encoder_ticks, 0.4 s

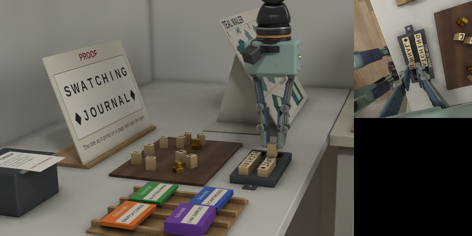R joints -22 15 -1 133 1 32 103, 344 122 68, -1 0 -100, 99 13 -1, 17. Torso joints 317. Camera -37 1144 377, 49 -84 -24, -87 -49 -3
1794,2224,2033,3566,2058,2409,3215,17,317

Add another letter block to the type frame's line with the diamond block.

1792,2256,2033,3573,2058,2365,3211,11,317
